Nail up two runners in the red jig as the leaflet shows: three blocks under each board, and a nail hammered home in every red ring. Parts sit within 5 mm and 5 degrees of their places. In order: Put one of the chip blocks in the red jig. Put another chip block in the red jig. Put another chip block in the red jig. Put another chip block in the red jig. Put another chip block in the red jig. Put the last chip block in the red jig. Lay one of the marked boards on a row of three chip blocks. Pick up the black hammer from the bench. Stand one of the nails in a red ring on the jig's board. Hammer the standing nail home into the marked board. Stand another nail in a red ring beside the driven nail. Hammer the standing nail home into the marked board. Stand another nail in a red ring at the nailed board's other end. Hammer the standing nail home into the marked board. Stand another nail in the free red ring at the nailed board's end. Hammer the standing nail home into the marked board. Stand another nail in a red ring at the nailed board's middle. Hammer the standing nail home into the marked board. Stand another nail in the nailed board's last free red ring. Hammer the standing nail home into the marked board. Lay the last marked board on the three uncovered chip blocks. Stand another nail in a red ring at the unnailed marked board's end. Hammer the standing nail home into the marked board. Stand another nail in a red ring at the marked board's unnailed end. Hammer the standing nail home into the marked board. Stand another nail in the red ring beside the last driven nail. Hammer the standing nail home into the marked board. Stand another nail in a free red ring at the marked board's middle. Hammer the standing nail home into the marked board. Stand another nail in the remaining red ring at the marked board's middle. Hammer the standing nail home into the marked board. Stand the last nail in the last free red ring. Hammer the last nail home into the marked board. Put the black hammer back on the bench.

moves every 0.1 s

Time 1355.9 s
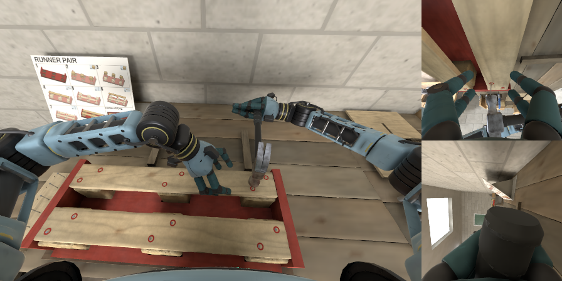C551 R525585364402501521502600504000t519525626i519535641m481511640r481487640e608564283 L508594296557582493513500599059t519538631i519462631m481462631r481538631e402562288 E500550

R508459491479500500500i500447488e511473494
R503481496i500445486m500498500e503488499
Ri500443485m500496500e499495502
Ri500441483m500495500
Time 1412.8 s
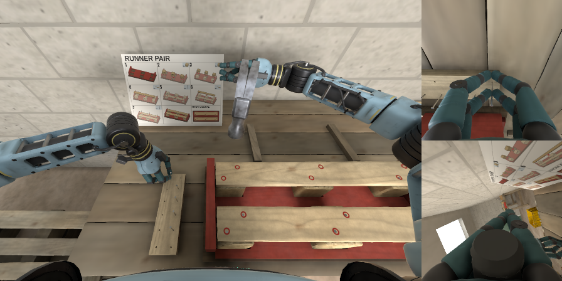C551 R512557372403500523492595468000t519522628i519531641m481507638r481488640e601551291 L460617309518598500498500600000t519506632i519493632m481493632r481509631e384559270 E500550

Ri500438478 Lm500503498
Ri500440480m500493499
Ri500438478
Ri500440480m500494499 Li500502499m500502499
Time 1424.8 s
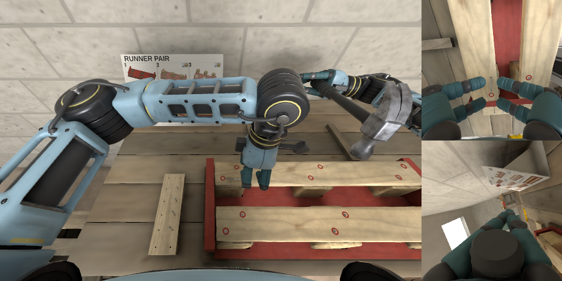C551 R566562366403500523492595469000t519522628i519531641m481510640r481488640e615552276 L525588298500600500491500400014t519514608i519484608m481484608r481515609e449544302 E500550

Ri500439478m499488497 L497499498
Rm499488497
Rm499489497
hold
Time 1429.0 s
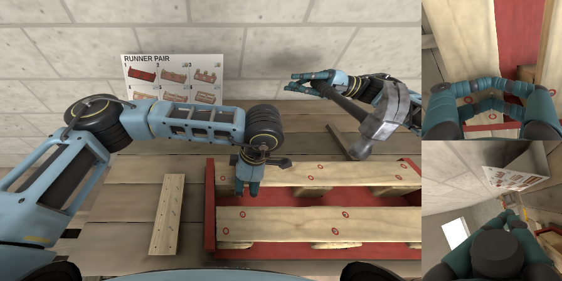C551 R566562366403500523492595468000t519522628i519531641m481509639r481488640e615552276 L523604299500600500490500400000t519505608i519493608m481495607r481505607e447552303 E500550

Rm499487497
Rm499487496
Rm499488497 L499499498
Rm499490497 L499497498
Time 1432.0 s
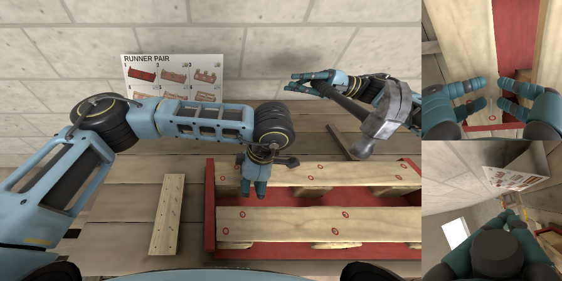C551 R566562366403500523492595468000t519522628i519531641m481510640r481488640e615552276 L527602298500600500490500400014t519515609i519485609m481485609r481515609e450551302 E500550

Rm499490498 L499504499
Rm499491498 L499505499
Rm499491498 L499504499
Rm499491498
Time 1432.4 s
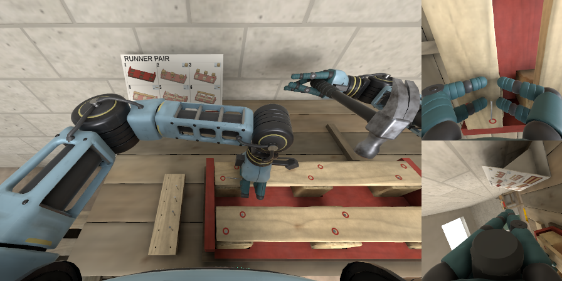C551 R566562366403500523492595468000t519522628i519531641m481513640r481488640e615552276 L527604298500600500490500400013t519515609i519486609m481486609r481514609e450551303 E500550

Rm499491498
Rm499490498
Rm499490498
Rm499489498 Li500499501
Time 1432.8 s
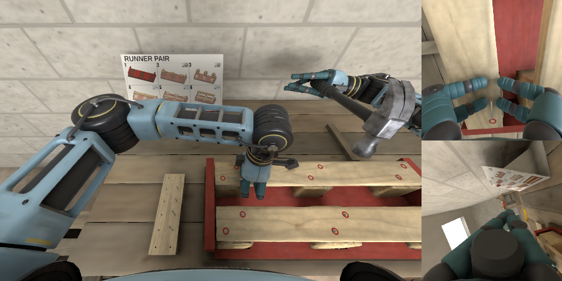C551 R566562366403500523492595468000t519522628i519531641m481514640r481488640e615552277 L527604298500600500490500400013t519515609i519486609m481486609r481514609e450552303 E500550

Rm499489497
Rm499488497
Rm499488497 Lm500499501r500501501
Rm499488497
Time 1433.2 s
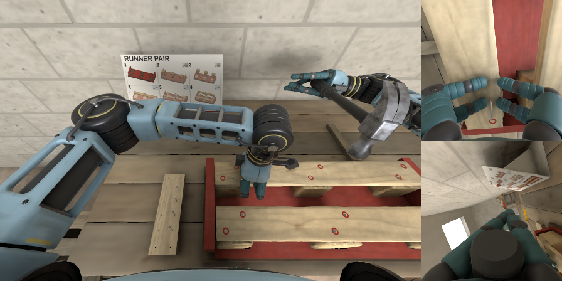C551 R566562366403500523492595468000t519522628i519531641m481511640r481488640e615552277 L527604298500600500490500400013t519515609i519486609m481486609r481514609e450552303 E500550

Rm499487496
Rm499488496
Rm499488496
Rm499489496 L499501498
Rm499491497 L499502498
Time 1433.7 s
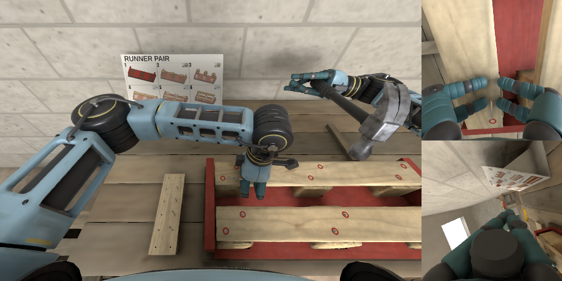C551 R566562366403500523492595469000t519522628i519531641m481505637r481488640e615552277 L527604298500600500490500400013t519515609i519486609m481486609r481514609e450552303 E500550

Rm499492498 L499503498t500496501i500504501m500504501r500496501
Rm499493499
Rm499493499 Li500505500m500505500r500496500
Rm499492498 Lt500501499i500505500m500504500r500496500
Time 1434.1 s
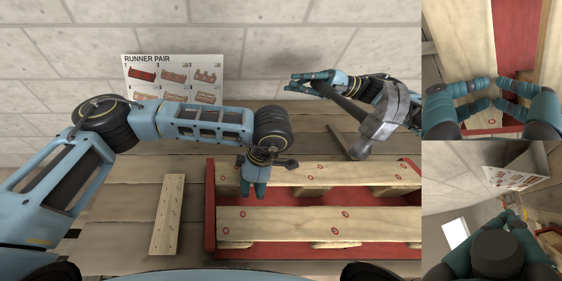C551 R566562366403500523492595469000t519522628i519531641m481506638r481488640e615552277 L527604298500600500490500400007t519513610i519489609m481489609r481511608e450552303 E500550

Rm499492498 Li500504501m500504501r500496501
Rm499492498 L498502500i500504501m500504501r500496501
Rm499492498 Lt500499500i500502501m500500501r500501501
Rm499493498 Lt500496498i500502498m500502498r500498498
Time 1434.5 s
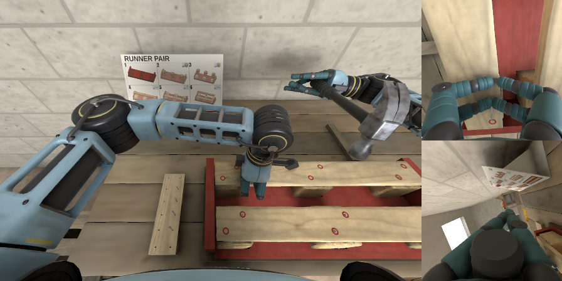C551 R566562366403500523492595468000t519522628i519531641m481508639r481488640e615552277 L527604298500600500490500400004t519514609i519494608m481493608r481507608e450552303 E500550

Rm499493499
Rm499492498 Lm500503499r500497499
Rm499492499 Lm500502500
Rm499491498 Lt500498499r500498500
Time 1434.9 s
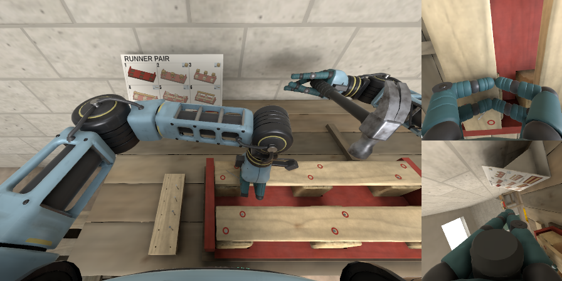C551 R566562366403500523492595468000t519522628i519531641m481511640r481488640e615552277 L527604298500600500490500400000t519512608i519496606m481495607r481506607e450552303 E500550

Rm499491498 Lt500498499i500501500m500502500r500498500
Rm499491498 Lt500497499i500502499m500502499r500498499
Rm499490498 Lm500503499r500497499
Rm499488497 L499500500t500496498i500503499m500504498r500496498
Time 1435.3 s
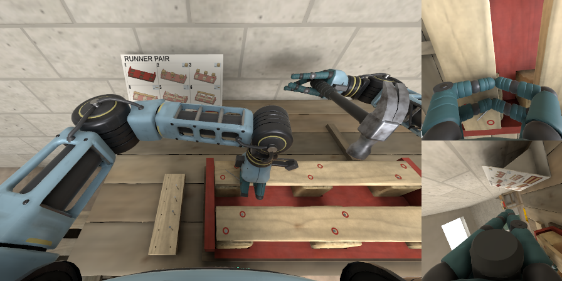C551 R566562366403500523492595468000t519522628i519531641m481513640r481488640e615552277 L527604298500600500490500400000t519511608i519497606m481494607r481506607e450552303 E500550

Rm499488497 L499499500
Rm499487497 L499498500t500496497i500504498m500506497r500495497
Rm499489498 L499496500t500495497m500507496r500494496
Rm499489498 L499495499i500504497r500493495
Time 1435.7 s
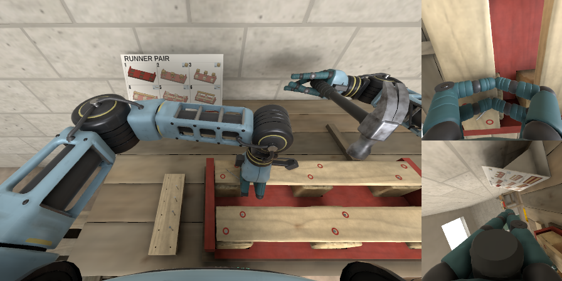C551 R566562366403500523492595468000t519522628i519531641m481511640r481488640e615552276 L527604298500600500490500400000t519510607i519498606m481495608r481506607e450552302 E500550

Rm499489497 L498494499i500505497m500508495r500492495
Rm499490498 L498494499t500495497i500506496m500508494r500491494
Rm499489498 L499494499m500509494
Rm499488497 L499496499t500494496i500507495m500510493r500490493
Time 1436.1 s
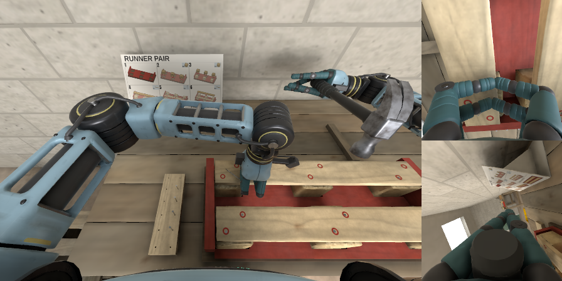C551 R566562366403500523492595468000t519522628i519531641m481514640r481488640e615552276 L527602299500600500490500400000t519509607i519498606m481495608r481506608e450551303 E500550

Rm499487497 Lt500494496m500510492r500490492
Rm499487497
Rm499486497 Lt500498498i500503498m500505496r500495496
Rm499487497 Lt500501501i500498502m500500499r500500499
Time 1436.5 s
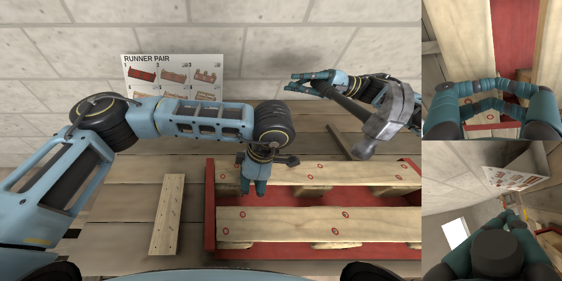C551 R566562366403500523492595469000t519522628i519531641m481510640r481488640e615552276 L527601299500600500490500400000t519509607i519498606m481495608r481506608e450551303 E500550

Rm499487497 Lt500502501i500497502m500499500
Rm499487496 Lt500501500i500498501m500500499r500500499
Rm499486496
Rm499485496 Lt500495496i500507495m500508494r500492494
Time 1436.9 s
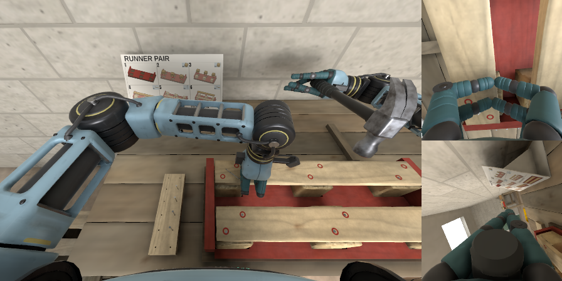C551 R566562366403500523492595468000t519522628i519530641m481510640r481488640e615552276 L527601299500600500490500400000t519511608i519496607m481493608r481507608e450551303 E500550

Rm499486496 Lt500490493i500513489m500513488r500486488
Rm499489497 Lt500491493i500512489m500513488r500487488
Rm499491497 L497499499500502500500t500496496i500504494m500506493r500494493
Rm499492498 L495498500500506500500t500504501i500493501m500494500r500506500
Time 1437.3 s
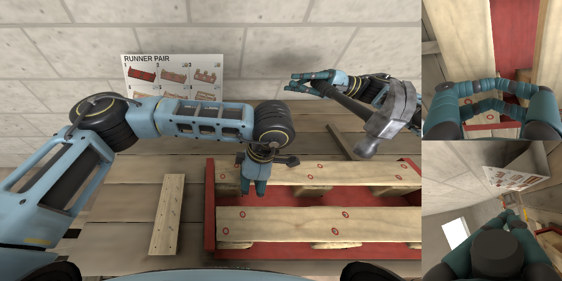C551 R566562366403500523492595468000t519522628i519531641m481507639r481488640e615552276 L527601299500600500490500401000t519508606i519498605m481495607r481505606e450551303 E500550

Rm499493498 L492498502500510500500t500509502i500485503m500487502r500513502
Rm499492498 L489498503500514500500t500509503i500486504m500487503r500513503
Rm499493498 L488498504500517500500t500505502i500491503m500492503r500508503
Rm499493498 L487497504500518500500t500501501m500497501r500503501
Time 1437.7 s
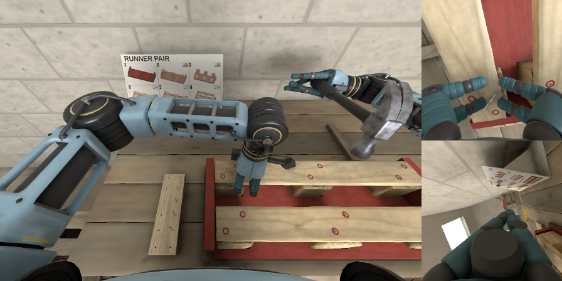C551 R566562366403500523492595468000t519522628i519531641m481508639r481488640e615552276 L524601300500600500475500403016t519517609i519484609m481483609r481517609e447550303 E500550

Rm499493498 L487497504500518500500t500499500i500499500m500500501r500500501
Rm499492498 L487497504500518501500m500501500r500499500
Rm499491498 L487497504500518501500t500499500i500501500
Rm499491498 L487497504501518500500t500499500m500501500r500498500
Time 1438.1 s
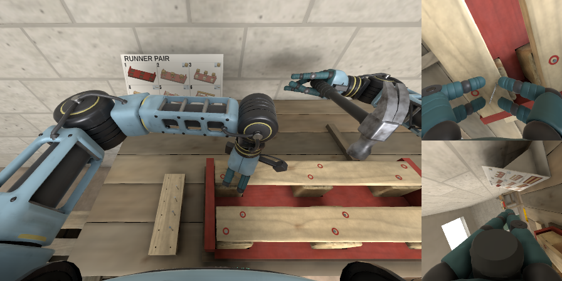C551 R566562366403500523492595468000t519522628i519531641m481509639r481488640e615552276 L520600302500600500454500411016t519516609i519484609m481483609r481517609e443550303 E500550

Rm499491498 L487497504500518500500m500501500
Rm499492498 L488497503500517500500m500501500
Rm499492498 L492498502m500501500
Rm499492498 L496499500500505500500t500499500i500501500m500502500r500499500
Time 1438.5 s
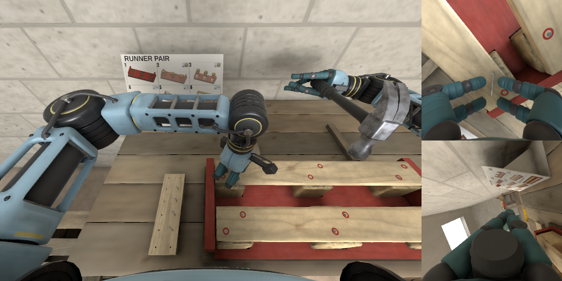C551 R566562366403500523492595468000t519522628i519531641m481510639r481488640e615552276 L516599303500600500437500422015t519515609i519485609m481484609r481515609e439550303 E500550

Rm499492498 Lm500501500
Rm499491498
Rm499493499
Rm499493499
Rm499491498
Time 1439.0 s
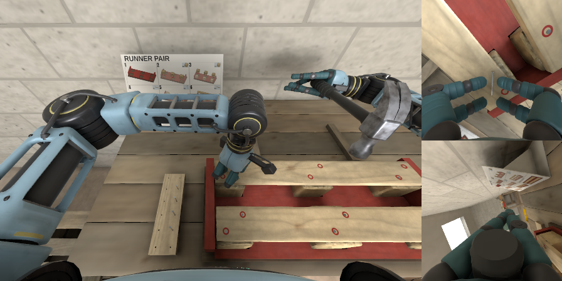C551 R566562366403500523492595468000t519522628i519531641m481513640r481488640e615552276 L516599303500600500437500423013t519514609i519485609m481485609r481515609e439550303 E500550

Rm499489497
Rm499488497
Rm499489498
Rm499489498
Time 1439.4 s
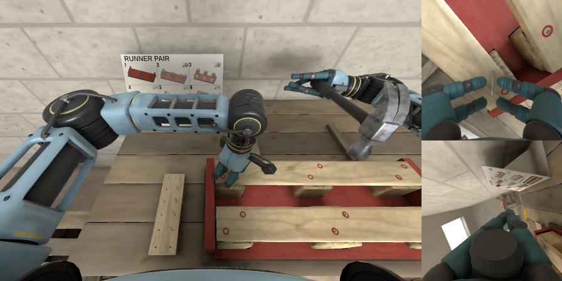C551 R566562366403500523492595469000t519522628i519531641m481511640r481488640e615552276 L516599303500600500437500423013t519514609i519485609m481485609r481515609e439550303 E500550

Rm499490498 L500500498t500498499i500503498m500504498r500497498
Rm499491498 L502500496t500499500i500501500m500501500r500499500
Rm499491498 L505501493501501500500t500497499i500504498m500504498r500496498
Rm499490498 L508502490t500500501i500499501m500500501r500501501
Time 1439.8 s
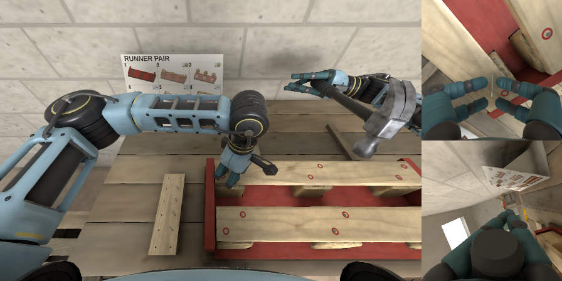C551 R566562366403500523492595468000t519522628i519530641m481513640r481488640e615552276 L517600302500600500437500423009t519513609i519487608m481487608r481513608e440550303 E500550

Rm499490498 L510503489t500498499i500503499m500504499r500497499
Rm499489498 L510503488t500500501i500500501m500499501r500500501
Rm499489497 L510503488i500500501m500499501r500500501
Rm499488497 L510503488
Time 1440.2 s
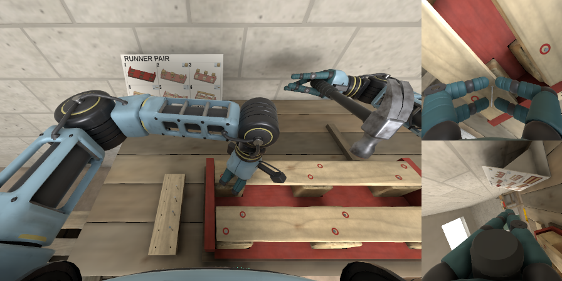C551 R566562366403500523492595468000t519522628i519530641m481515641r481488640e615552276 L521601299500600501436500423008t519512609i519488608m481488609r481512608e444550303 E500550

Rm499488497 L509504490500501500500
Rm499488497 L507504491
Rm499487496 L503505494
Rm499487496 L501506497
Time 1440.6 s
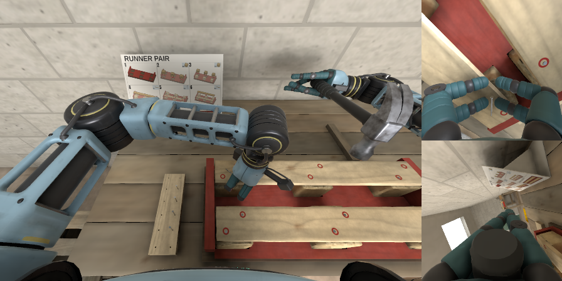C551 R566562366403500523492595469000t519522628i519531641m481509639r481488640e615552276 L524603296499600500435500424008t519512609i519488609m481488609r481512609e448551303 E500550

Rm499487496
Rm499489497 L499502499
Rm499490497
Rm499491498
Rm499491498
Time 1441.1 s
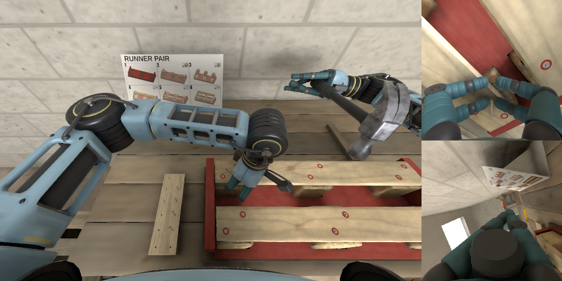C551 R566562366403500523492595468000t519522628i519531641m481506638r481488640e615552276 L524604296499600501435500424008t519512609i519488609m481488609r481512609e448551303 E500550

Rm499491498
Rm499492498 Lr500501501
Rm499493498
Rm499493498
Rm499492498
Rm499492499 Lr500502501
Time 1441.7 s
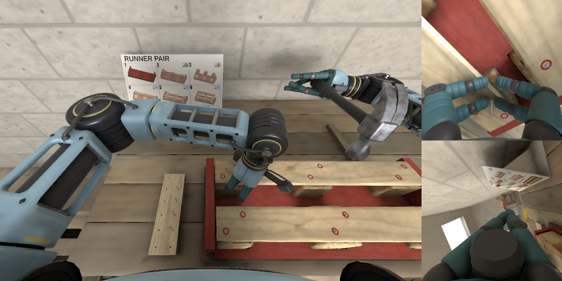C551 R566562366403500523492595468000t519522628i519531641m481510639r481488640e615552276 L524604296499600501435500424008t519512609i519488609m481488609r481512609e448551303 E500550

Rm499492499 Lm500499501
Rm499491498
Rm499490498 L499501499
Rm499490498 L499502499t500495500i500505500m500504501r500496501
Rm499489498
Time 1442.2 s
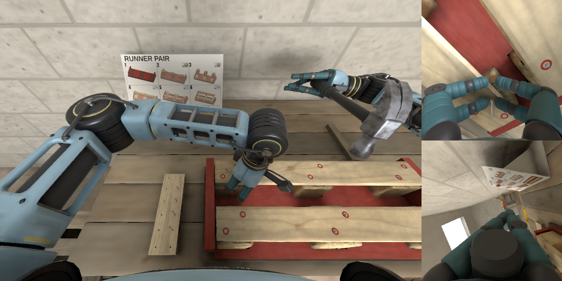C551 R566562366403500523492595468000t519522628i519530641m481515641r481488640e615552277 L524604296499600501435500424006t519511610i519489609m481488609r481512609e448551303 E500550

Rm499488498 Lt500495499i500505500m500505500r500496500
Rm499488498 Lt500495499i500505500m500504500r500496500
Rm499487497 Lm500504501r500496501
Rm499487497 Lt500499499i500501499m500501500r500499500
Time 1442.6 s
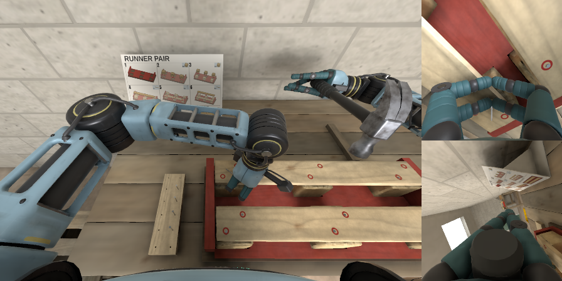C551 R566562366403500523492595468000t519522628i519530641m481514640r481488640e615552277 L524604296499600501435500424000t519506609i519493610m481493608r481507608e448551303 E500550

Rm499487497 Li500502497
Rm499486496 Lm500500499r500500499
Rm499487496 Li500502498
Rm499487497
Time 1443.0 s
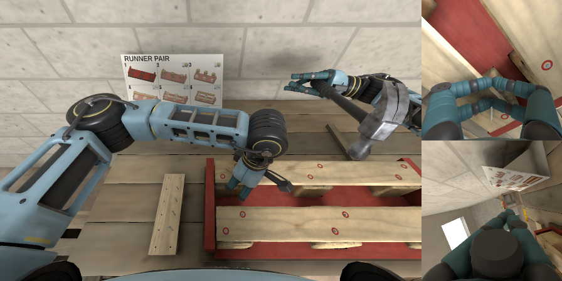C551 R566562366403500523492595468000t519522628i519531641m481508639r481488640e615552277 L524604296499600501435500424000t519506609i519493608m481493608r481507608e448551303 E500550

Rm499490498
Rm499491498
Rm499489497
Rm499489497 L499500498
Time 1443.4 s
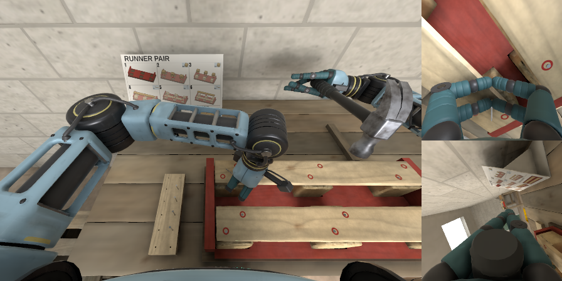C551 R566562366403500523492595468000t519522628i519530641m481509639r481488640e615552277 L524604296499600501435500424000t519506609i519493609m481493607r481508607e448551303 E500550

Rm499489497 L499498498
Rm499490497 L499497498
Rm499491498 L499495499m500501500
Rm499491498 L499495499r500499500
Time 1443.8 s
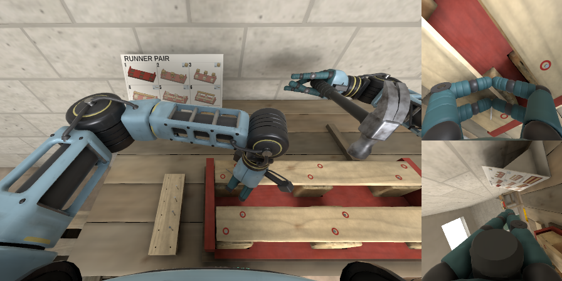C551 R566562366403500523492595468000t519522628i519530641m481508639r481488640e615552276 L524603296499600500435500424000t519506609i519493609m481493608r481508608e448551303 E500550

Rm499491498 L498496499
Rm499490498
Rm499489497
Rm499489497
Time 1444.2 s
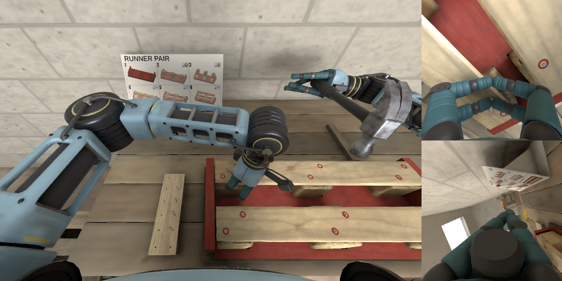C551 R566562366403500523492595468000t519522628i519530641m481512640r481488640e615552276 L524602296499600500435500424000t519506609i519493609m481493608r481507608e448551303 E500550

Rm499489497
Rm499490497
Rm499490497
Rm499489497
Rm499489497
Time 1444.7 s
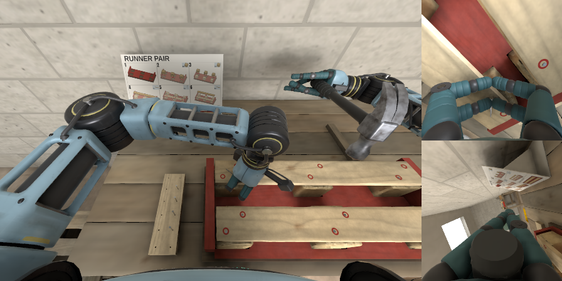C551 R566562366403500523492595468000t519522628i519531641m481507638r481488640e615552276 L524602296499600500435500424000t519506609i519493609m481493608r481507608e448551303 E500550

Rm499490498
Rm499491498
Rm499492498 L497499500t500500499i500500499
Rm499493499 L495499502t500504500i500497500m500497501r500502501
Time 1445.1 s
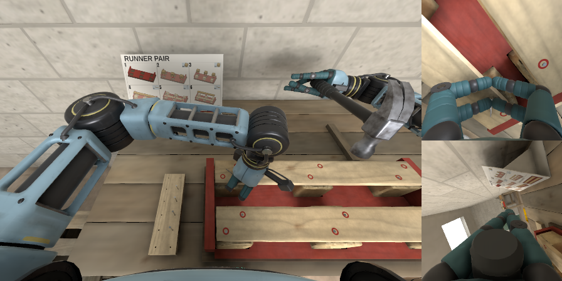C551 R566562366403500523492595468000t519522628i519530641m481508639r481488640e615552276 L524602296499600500435500424000t519507609i519493609m481493608r481507608e448551303 E500550

Rm499494499 L491499506500501499500t500506500i500494500m500495501r500505501
Rm499493499 L487499510i500495501m500495501
Rm499492498 L484498512500502500500
Rm499491498 L483498513500502500500
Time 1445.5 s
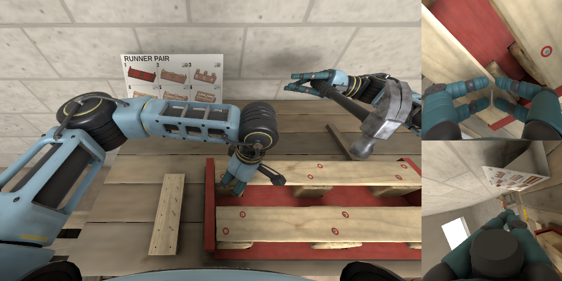C551 R566562366403500523492595468000t519522628i519530641m481515641r481488640e615552276 L520602299500600500435500424008t519512609i519488609m481488609r481512609e443551303 E500550

Rm499490498 L485499512500502500500
Rm499489498 L487501510
Rm499488498 L491504506500501500500
Rm499488497 L495506502
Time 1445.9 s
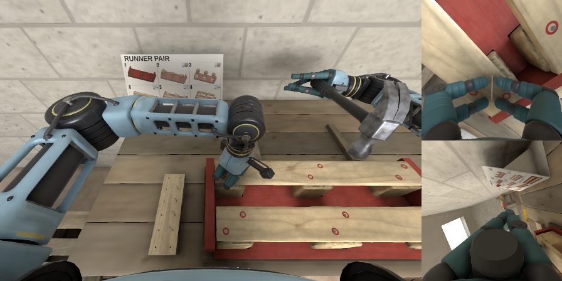C551 R566562366403500523492595468000t519522628i519530641m481515641r481488640e615552276 L516603303500600500433500426008t519513609i519488609m481488609r481512609e439551303 E500550

Rm499487497
Rm499487497
Rm499486496 Lt500497500i500503500m500503500r500497500
Rm499487497 Lt500495500i500505500m500505500r500495500
